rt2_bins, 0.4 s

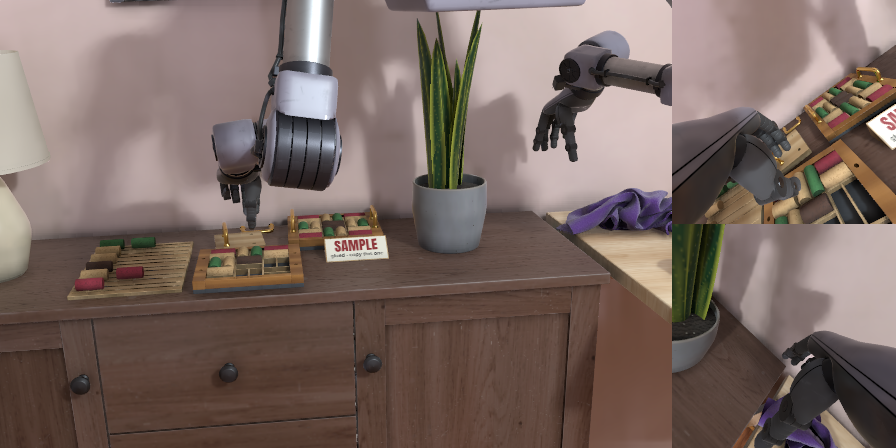R 301 -328 185, 0 2 -100, 100 0 0, 96, tips 15 -12 123, 26 105 124, 5 106 125, -16 106 122, -40 102 103. L 355 288 106, 23 -5 -97, -96 18 -24, 37, tips 15 -20 124, 23 -73 125, 5 -72 125, -11 -40 65, -27 -37 59. Base. Camera -1003 505 499, 92 -26 -29, -28 -96 -3

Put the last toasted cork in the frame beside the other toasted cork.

0 128 128 128 128 128 128 0 128 128 128 128 128 128 128 128 128 128 128 128 128 128 128 142 197 144 132 143 128 158 128 128 128 128 128 128 128 128 128 128 128 128 128 128 128 128 128 128
